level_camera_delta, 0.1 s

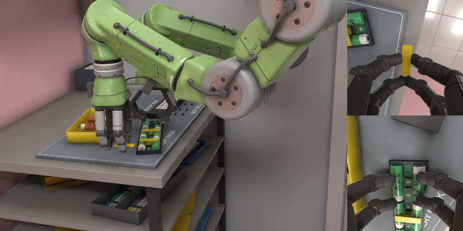R -80 392 1116, -14 99 0, 99 14 0, 24, tips 18 -19 130, 18 21 135, -18 22 135, -18 -19 131. L -140 364 901, 0 100 0, -14 0 -99, 7, tips 18 13 146, 18 -10 146, -18 -5 146, -18 5 145. Base. Camera 425, -2 32 95, 100 5 0

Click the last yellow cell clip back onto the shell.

R500486504500500500506t500499500i500504501m500504500r500499500 L512499557500496500493t501476486i499534479m500531479r500470479 B500500500
